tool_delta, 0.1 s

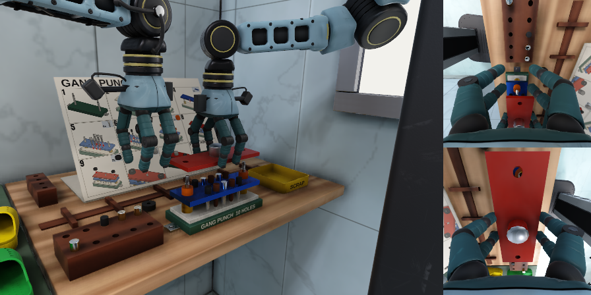R -6 169 590, 0 100 0, 66 0 -75, 61, tips 19 -38 130, 19 40 131, -19 40 131, -19 -38 131. L -121 145 478, 0 100 0, -66 0 75, 37, tips 19 26 131, 19 -27 131, -19 -26 131, -19 26 131. Base. Camera 295, 1 25 97, 100 -3 0

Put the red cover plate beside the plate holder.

R504450500500500500485t500524495i500461489m500461489r500537489 L500500500500500500501t500500499i500500500m500500500r500500500 B500500500
